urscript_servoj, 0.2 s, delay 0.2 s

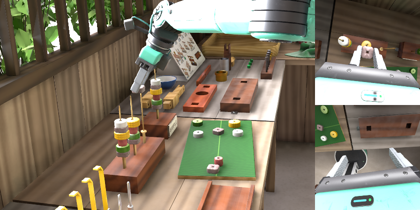R joints 105 73 -87 117 -78 103 -134, 471 -381 310, 0 0 -100, 0 -100 0, 110. L joints 104 32 -106 87 79 -63 -127, 755 154 256, 49 -6 -87, -12 -99 0, 30. Torso joints 599. Camera 476 1330 608, 18 -93 -32, -98 -17 -6
servoj([1.8283, 1.2688, -1.5258, 2.0486, -1.3676, 1.7917, -2.3370]) # right
rq_move(0) # right
servoj([1.8225, 0.5629, -1.8433, 1.5211, 1.3808, -1.1030, -2.2183]) # left
rq_move(186) # left
set_torso([0.599])

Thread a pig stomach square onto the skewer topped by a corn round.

servoj([1.7961, 0.5210, -1.8324, 1.4295, 1.3924, -1.0904, -2.2676]) # left
rq_move(190) # left
